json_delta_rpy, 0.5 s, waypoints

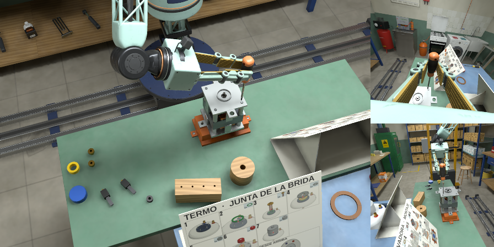R 848 -20 369, 5 92 -40, 100 -5 1, 33. Base. Camera 1534 -377 1286, -52 14 -85, 30 95 -3

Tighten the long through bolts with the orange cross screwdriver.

{"arm": {"position": {"x": 2.9, "y": -0.3, "z": -2.1}, "rotation": {"roll": 0.8, "pitch": 0.1, "yaw": -0.9}, "grip": 0.00}}
